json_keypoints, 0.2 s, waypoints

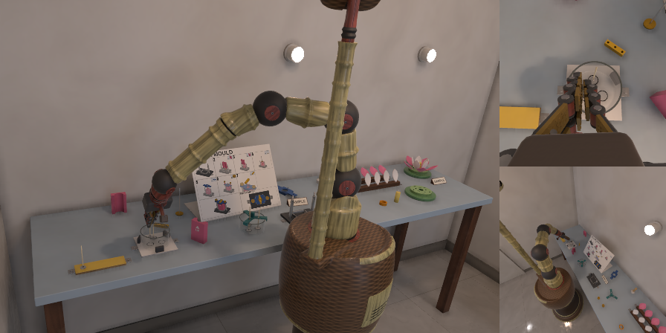R 568 414 120, 55 -14 -82, -25 -97 0, 1. Base. Camera -644 1179 938, 64 -67 -38, -70 -71 7
{"arm": {"points": [501.4, 431.2, 218.6, 570.4, 424.2, 120.1, 565.0, 403.7, 120.1]}, "base": [0.0, 0.0, 0.000]}

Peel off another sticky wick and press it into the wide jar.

{"arm": {"points": [501.2, 432.6, 195.6, 570.4, 425.4, 97.3, 565.4, 406.0, 97.2]}, "base": [0.2, 0.0, 0.000]}
